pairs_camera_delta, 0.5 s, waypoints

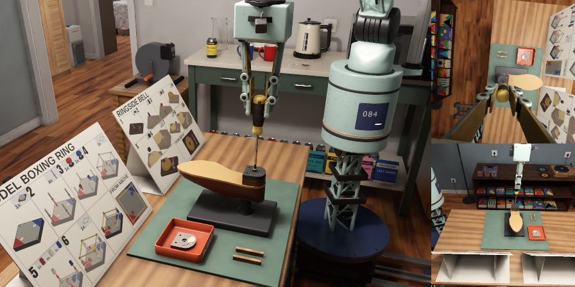R 107 -94 968, -1 90 43, -95 -15 29, 32. Base. Camera 1505, 1 -90 -43

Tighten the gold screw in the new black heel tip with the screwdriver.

position x=+0 y=-2 z=+0 rotation rx=+0.2 ry=-36.1 rz=-17.3 grip=-32
